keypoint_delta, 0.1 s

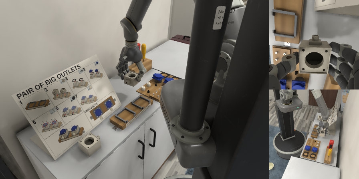R -18 544 891, 0 100 0, -84 0 55, 59, tips 0 -41 175, 30 41 178, 0 41 178, -30 41 178. Base. Camera 674, 0 58 81, 100 1 0

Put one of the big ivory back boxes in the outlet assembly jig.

R511498478498500533503500466t500519495i500488498m500489498r500489498 B500500500
